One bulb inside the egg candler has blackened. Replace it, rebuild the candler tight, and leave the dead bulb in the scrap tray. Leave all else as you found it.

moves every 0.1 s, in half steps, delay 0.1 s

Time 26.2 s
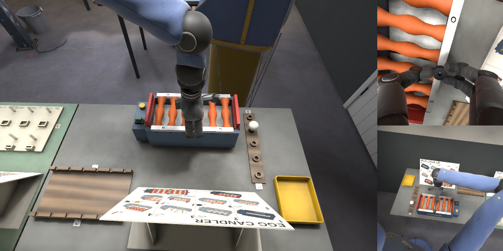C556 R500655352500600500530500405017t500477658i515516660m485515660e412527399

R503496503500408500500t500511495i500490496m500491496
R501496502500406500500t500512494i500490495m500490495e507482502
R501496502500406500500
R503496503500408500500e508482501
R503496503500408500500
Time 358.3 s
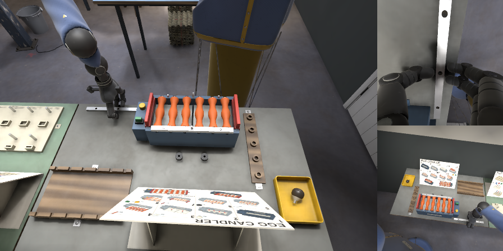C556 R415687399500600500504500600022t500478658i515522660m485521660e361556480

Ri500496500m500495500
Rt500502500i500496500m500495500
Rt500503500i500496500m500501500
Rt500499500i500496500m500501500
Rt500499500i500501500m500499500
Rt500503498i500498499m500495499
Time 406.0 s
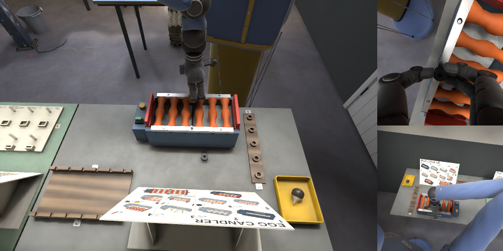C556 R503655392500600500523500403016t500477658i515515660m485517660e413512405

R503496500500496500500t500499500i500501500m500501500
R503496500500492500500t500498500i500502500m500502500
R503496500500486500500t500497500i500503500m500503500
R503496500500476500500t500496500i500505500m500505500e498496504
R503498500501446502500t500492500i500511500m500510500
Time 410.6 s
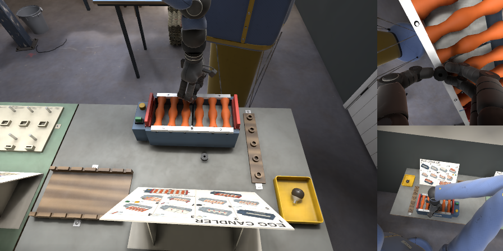C556 R503655392500600500449500414021t500475659i515518660m485519660e417505406

Rt500501500i500499500m500499500
Rt500506498i500497498m500496498
Rt500511495i500494496m500492496
Rt500509496
R503496500500524500500t500508497i500493497m500492497
R503496500498562501500e493502504
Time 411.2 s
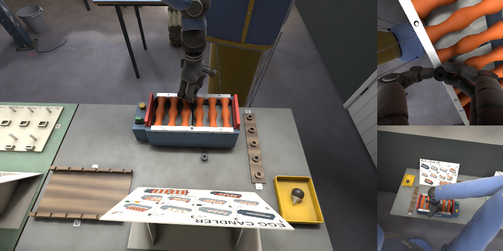C556 R503655392500600500447500415017t500477658i515516659m485518660e417505406

R501496502498586501500t500508496i500493497m500492497
R501496502500592500500t500510495i500492496m500491496e493504504
R503496500500594500500t500511494i500490495m500490495
R504496502498594501500m500490495
R503496503498592501500t500512494m500489495e491506505
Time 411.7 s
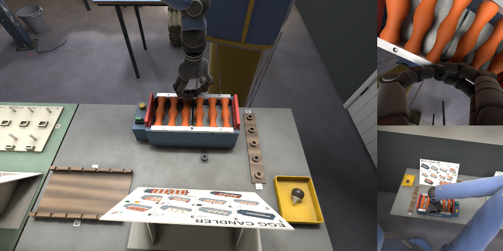C556 R503655392500600500402500482016t500478658i515515660m485517660e416506405

R503496503500592500500
R503496503500594500500e491504505
R503496503498594501500
R504496502498592501500e493508501
R504496502500592500500e491506505
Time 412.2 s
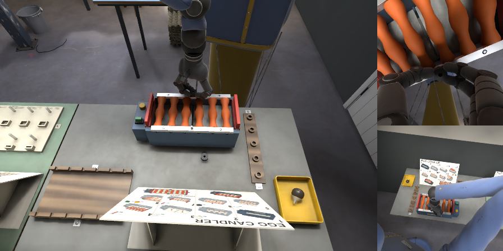C556 R502655392499600500431500572016t500478658i515516660m485517660e416507405

R504496502500594500500
R505496503498594501500e491504502
R505496503498592501500
R504496502498592501500e494504502
R504496502500594500500
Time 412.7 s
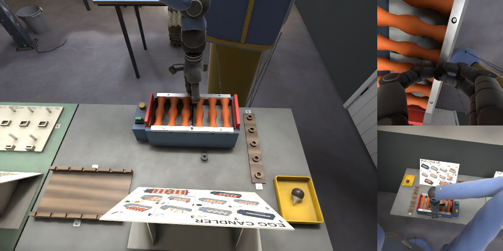C556 R502655392500600500504500600016t500478658i515515660m485517660e415508406

R505496503500594500500e493506504
R506496500498592501500
R506496500498592501500e496504501
R506496500498592501500
R506496500500592500500e493504504
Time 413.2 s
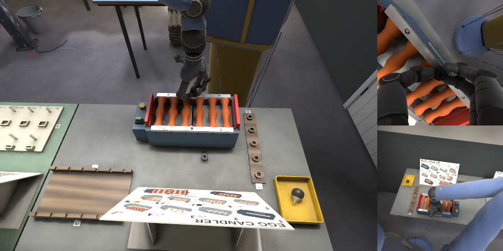C556 R502655392500600500581500559016t500478658i515515660m485517660e414509405

R506496500500594500500
R506496500498594501500
R506496500498592501500e494504502
R506496500500592500500
R504496499500594500500e493504504
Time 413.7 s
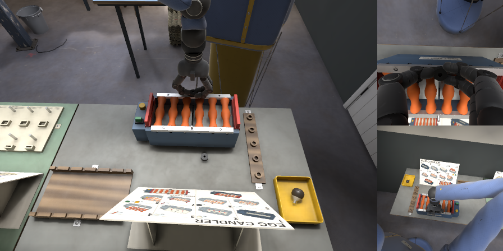C556 R502655392500600500597500475016t500478658i515515660m485517660e413511406

R504496499500594500500
R504496499500594500500e495502504
R504496499500596500500
R504496499498594501500
R500496497498564501500i500495497m500486493
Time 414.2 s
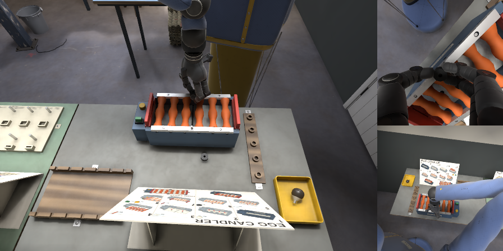C556 R503655393500600500534500406015t500478658i515510659m485520661e414511405

R496496498500526500500
Ri500500499m500484493
hold
Rt500511495i500500499m500486494
Rt500504498m500494498
Rt500499500i500501500m500500501
Rt500498500i500502500m500501500
R495496497t500497500i500504500m500502500
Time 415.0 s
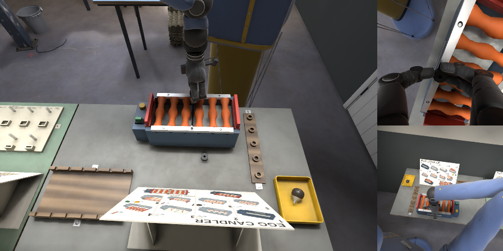C556 R504655393499600499524500403017t500477658i515509659m485522661e414512405

Rt500496499i500505499m500503499
Rt500491500i500520500m500509499
Rt500492501i500524500m500510499
Rt500496500i500521500m500505499
Ri500507501
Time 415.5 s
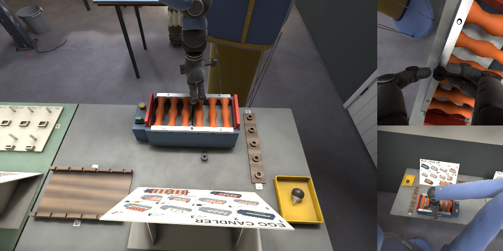C556 R502655392500600500523500403040t500467659i515529659m485531660e413512406

Rt500501500i500499501m500499500
hold
hold
hold
R501496502
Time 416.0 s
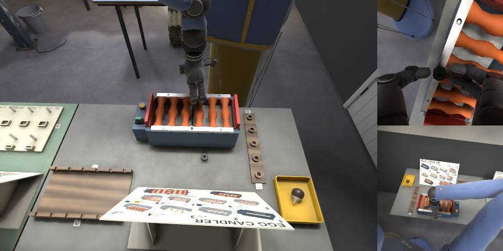C556 R503655392500600500523500403040t500468659i515531660m485531660e413512405

R501482502
R501464502e493472522
R501452502500478500500e495460531
R502450499501450502500
R505464488501430502500
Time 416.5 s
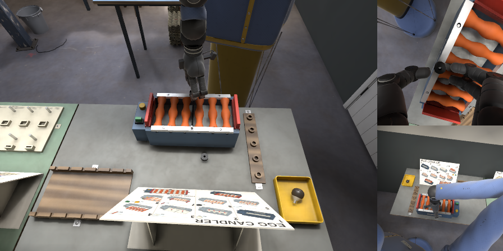C556 R502646392500600500541500409040t500468659i515531660m485531660e413504411

R508482472502418499500e500492506
R508494464502414499500e506498498
R509496461500414500500e510498494
R511496461500414500500
R511496461500414500500
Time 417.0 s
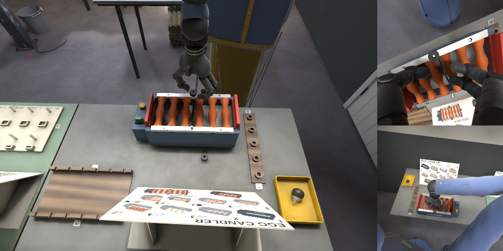C556 R504644382500600500594500467040t500468659i515531660m485531660e415502409

R510498462498414501500e515498487
R509498461498412501500e519492489
R510498460500412500500e518494490
R510498460500414500500e516496491
R509498461500414500500e518494490
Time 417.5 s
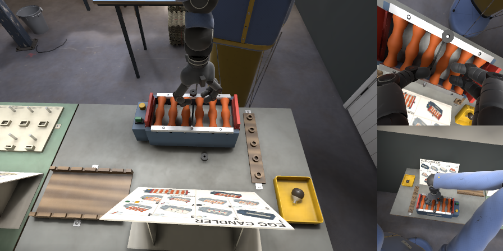C556 R506644370500600501584500555040t500468659i515531660m485531660e421500406

R510498462500414500500e519492489
R511496461499414498500e518494490
R511496461497414500500e521492490
R509498461498414501500e525490489
R509498461500412500500e526490488
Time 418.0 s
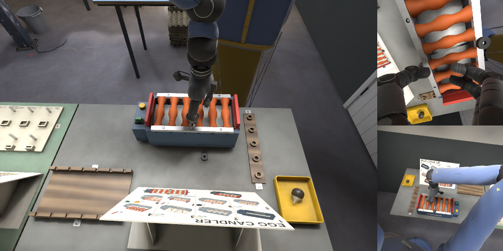C556 R508644360500600500524500597040t500468659i515531660m485531660e428496402

R510498460500410500500e525490489
R512496458499410498500e531488489
R510498460500410500500e532488488
R510496460498410501500e534488487
R510498460500410500500e535488488
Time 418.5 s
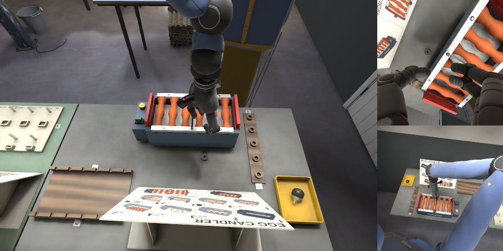C556 R510644348499600501441499581040t500468659i515531660m485531660e438492399

R512498458499410498500e536486490
R509498458499410498500e538486489
R509506461500412500500e534498484
R508544469500432500500e498554464
R506582482499456498500e466606448
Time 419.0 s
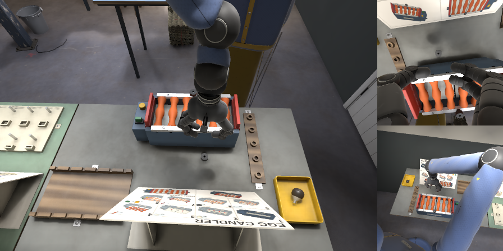C556 R512648337499600501401499514040t500468659i515531660m485531660e446494394

R502598490497480500500e468606451
R500594497497494500500e486588459
R505576503e478588469
R505558506e475580477
R503542503
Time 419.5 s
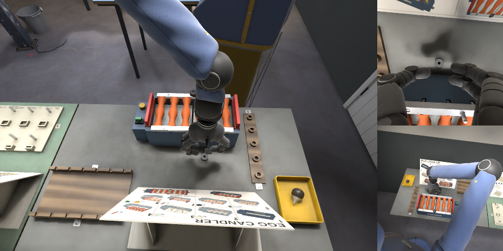C556 R512673336500600500400500504040t500468659i515531660m485531660e440518384

R501526502
R501512502
R501504502
hold
hold
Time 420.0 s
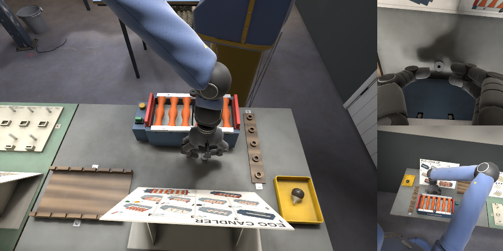C556 R511675336500600500400500504040t500468659i515531660m485531660e439521383

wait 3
R505514503
R507530502
R506538500
R504536502
R504528502
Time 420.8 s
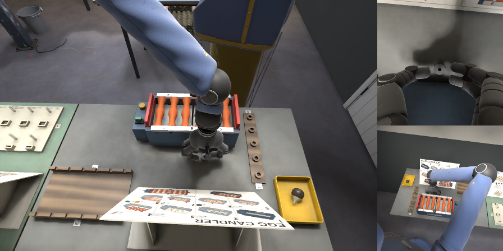C556 R512683336500600500400500504040t500468659i515531660m485531660e440527380

R504518502
R503508503
hold
hold
hold
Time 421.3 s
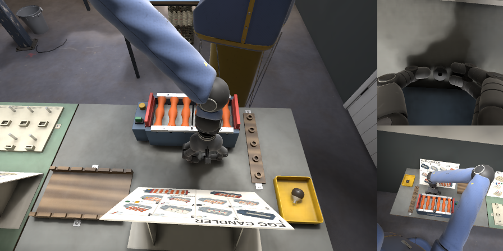C556 R512686336500600500400500504040t500468659i515531660m485531660e440530379

Rt500504500i500496500m500496500
Rt500505500i500495500m500495500
Ri500495500m500495500
Rt500503500i500495500m500495500
Rt500502500i500495500m500495500
Rt500502500i500495500m500495500
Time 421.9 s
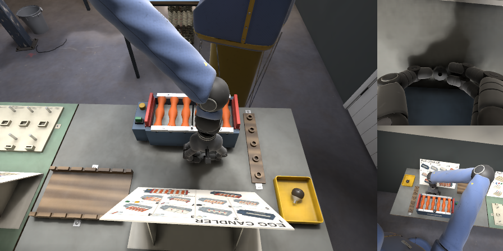C556 R512686336500600500400500504027t500474659i515523660m485523660e440530379

Rt500503500i500495500m500495500
Rt500504500i500495500m500495500
Rt500504500i500495500m500495500
Rt500500499i500499500m500499500
Rt500504497i500497498m500497498
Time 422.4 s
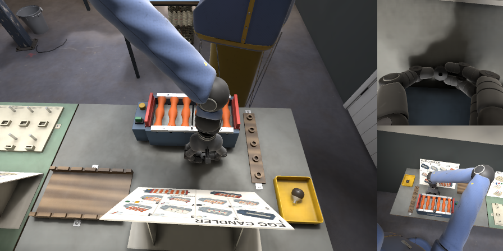C556 R512686336500600500400500504020t500476659i515518660m485518661e440529379

Rt500508495i500494496m500494496
R503496500t500511494i500491495m500491495
R503482500
R501464502t500511496i500492497m500490496
R503442503
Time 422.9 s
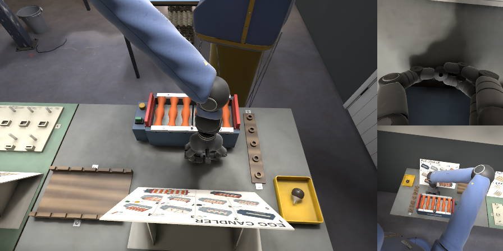C556 R512683336500600500400500504016t500479657i515516658m485518659e440527380

R503420500501496502500e497444521
R503398500501468502500e506420529
R503386500500438500500e511404538
R501384502500418500500
R498390507501410502500
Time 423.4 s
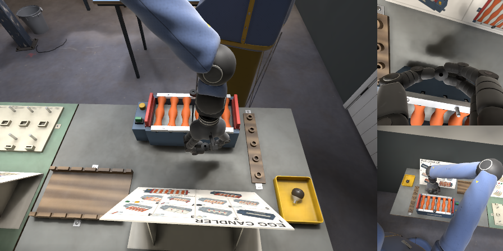C556 R512659336500600499404500472016t500479658i515517659m485518660e442504390

R483412526503426500500
R464438550503448500500
R455468558501472502500e462464548
R459490554e462482536
R474500541e469496522
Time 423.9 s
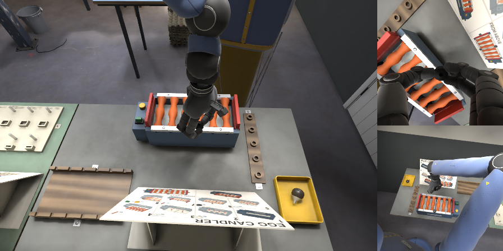C556 R503641348500600499430499428016t500479658i515517659m485518660e435489404

R485500526e479500513
R493498514e487502506
R498496507e493502504
Re496502501
R501498502
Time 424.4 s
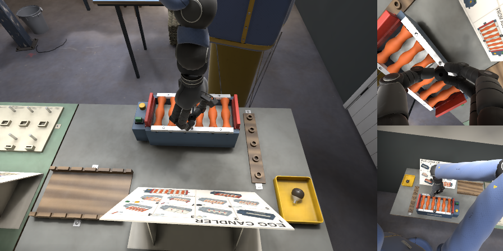C556 R501642352499600500430499429016t500479658i515517659m485518660e432488406

hold
hold
hold
R504514502
R503530503498500501500
R503538503498500504500
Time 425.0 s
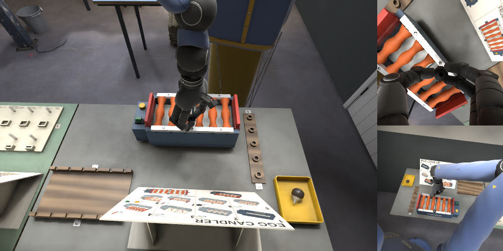C556 R500645352499600500430499429016t500479658i515517659m485518660e433491404

R504538502
R504532502498500501500m500489494e487540479
R503526500e470550484
R500518500500500497500e471544491
R500510500502500496500
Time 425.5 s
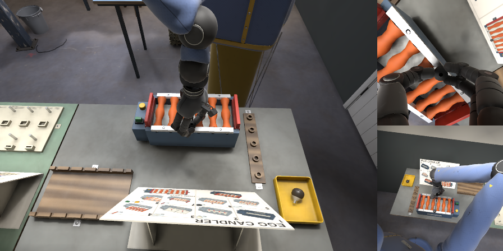C556 R501654352499600500430499429016t500478658i515517659m485517659e430500399

R502502499500500497500
hold
hold
hold
R502502499500506500500
R502502499500540500500
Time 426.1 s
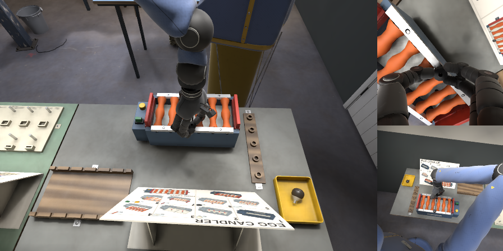C556 R501654352500600500429500430016t500478658i515516659m485517659e428501400

R502500499500578500500
R502500499500596500500e480530496
R502500499500600500500
R502502499500598500500e483528496
R502500499500596500500
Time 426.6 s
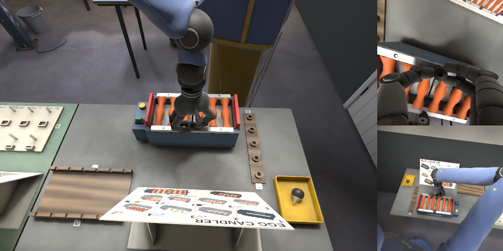C556 R500654352500600500400500498016t500478658i515516659m485517659e423508399

R503500500500594500500
R503500500500594500500e485528497
R503500500501594502500
R503500500501594502500
R503500500500594500500e486526499
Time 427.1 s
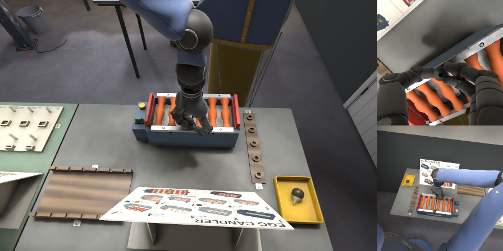C556 R500654352500600500436500577016t500478658i515516659m485517659e419515399

R503500500500594500500
R504500502500594500500
R504500502500594500500e487524498
R504500502500594500500
R504500502500594500500
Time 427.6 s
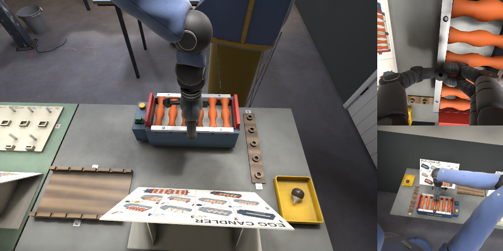C556 R500654352500600500519500598016t500478658i515516659m485517659e415520399

R506500500500594500500e495524497
R506500500501594502500
R506500500501594502500
R506500500500594500500e489526499
R506500500500594500500
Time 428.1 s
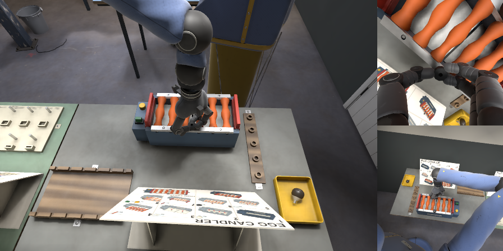C556 R500654352500600500592500538016t500478658i515516659m485517659e413526399

R506500500500594500500e493522498
R506500498498594501500
R506500498498594501500
R506500498500594500500m500491496e493522498
R506500498500594500500
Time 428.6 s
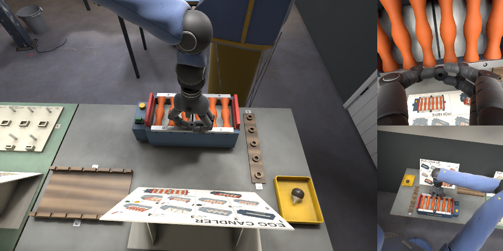C556 R500654352500600500588500452016t500478658i515516659m485516659e411532398

R506500498500594500500e492522499
R506500498500594500500
R503500497500594500500e494520500
R503500497500594500500
R503500497500576500500
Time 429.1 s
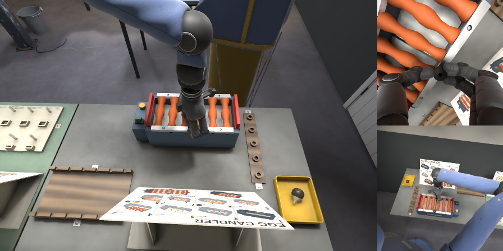C556 R500654352500600500527500404016t500478658i515516659m485516659e409537398

R503500497500540500500
hold
hold
Rt500509496i500495498m500493497e501488502
R503500497500498500500t500503498i500498499m500497499e508476501
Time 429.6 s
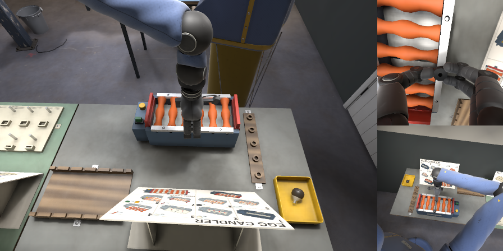C556 R500655352500600500501500400016t500478658i515516659m485516659e409537398

R503500497500496500500t500499500i500501500m500501500e507474502
R503500497500494500500t500498500i500502500m500502500e507478502
R503500500500488500500t500498500i500504500m500504500e504486502
R503498500500474500500t500497500i500505500m500505500
R503498500500446500500t500494501i500509501m500510501
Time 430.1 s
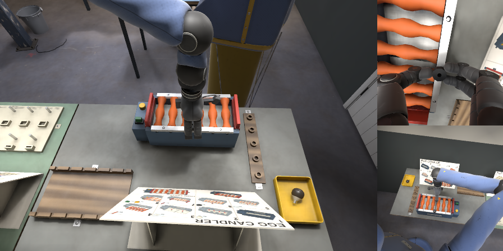C556 R500655352500600500509500400022t500474658i515519658m485519659e411531398

R503498500500420500500t500494501i500508501m500508501e504486502
R503496503500406500500t500497500i500506501
R503496503500404500500t500501500
R501498502500406500500e508482501
R503498500500406500500
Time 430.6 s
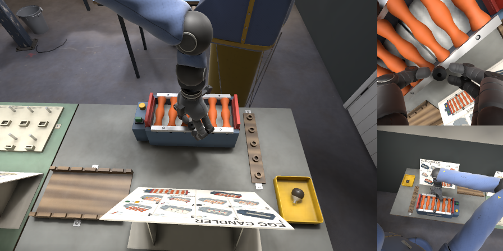C556 R500655352500600500578500437036t500469659i515527660m485527660e413526398

R503496500500404500500
R503498503500404500500e508482501
R504498502500408500500e504496499
R503496500500412500500
R501498502500412500500
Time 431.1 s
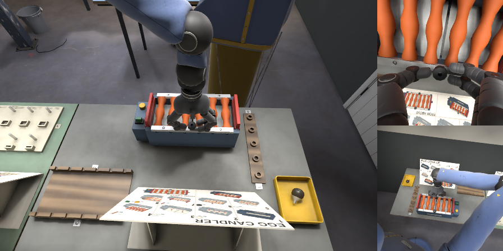C556 R501655352500600500595500530035t500470659i515528660m485528660e415523398

R501496502498408501500
R504498502500406500500e508482501
R504498502500406500500
R501498502500404500500e511480501
R501496502500404500500
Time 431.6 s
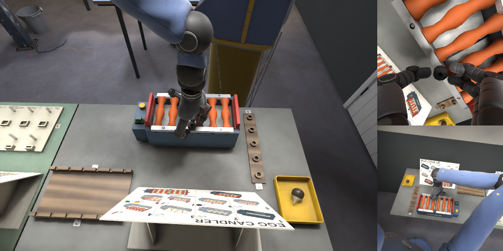C556 R501655352500600500544500590035t500470659i515528660m485528660e418517398

R501498502500406500500e511480501
R503498500500406500500
R503496500500406500500
R504498502500404500500e514478501
R503498503500404500500
